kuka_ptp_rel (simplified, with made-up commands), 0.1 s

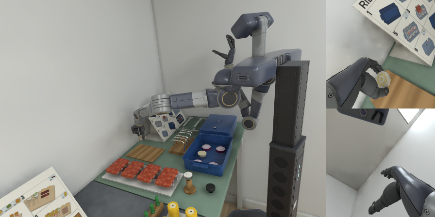R joints -35 18 25 133 -8 25 12, 334 -154 630, 66 14 74, -69 -27 67, 96, tips 15 -12 123, 21 106 124, 4 106 125, -13 107 122, -28 104 102. L joints 45 88 -116 53 114 -31 -15, 664 342 97, 0 0 -100, -97 26 0, 45, tips 15 -13 125, 24 -74 126, 6 -73 126, -10 -40 58, -21 -40 52. Torso joints 685. Base. Camera -374 971 694, 73 -60 -33, -66 -74 -13

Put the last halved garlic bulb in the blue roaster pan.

R: PTP_REL {A1 -0.11, A2 -0.17, A3 0.12, A4 -0.04, A5 0.13, A6 0.20, A7 -0.10}
L: PTP_REL {A1 2.19, A2 1.39, A3 0.91, A4 3.63, A5 0.99, A6 -1.12, A7 -1.95}
L: GRIP(30.4)
